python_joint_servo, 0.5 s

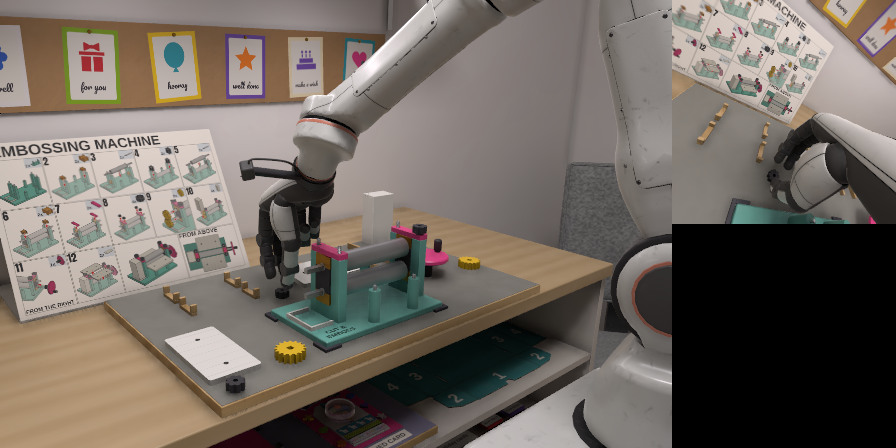R joints -15 11 118 -55 28 62, 638 98 64, 2 0 -100, 96 -27 2, 26, tips 21 43 176, 34 90 178, 9 91 178, -14 57 93, -30 55 84. Torso joints 476. Base. Camera -160 634 415, 75 -61 -27, -63 -78 2
arm.servo_j([-0.253, 0.189, 2.051, -0.960, 0.495, 1.088])
arm.gripper.move(0.026)
arm.move_thumb(0.021, 0.043, 0.176)
arm.move_index(0.034, 0.090, 0.178)
arm.move_middle(0.009, 0.091, 0.178)
arm.move_ring(-0.014, 0.057, 0.093)
arm.move_little(-0.030, 0.055, 0.084)
torso.move(0.476)
base.move(0.000, 0.000, 0.000)

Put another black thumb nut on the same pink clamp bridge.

arm.servo_j([-0.254, 0.216, 2.066, -1.026, 0.465, 1.182])
arm.move_thumb(0.021, 0.042, 0.176)
arm.move_ring(-0.014, 0.058, 0.093)
arm.move_little(-0.030, 0.055, 0.085)
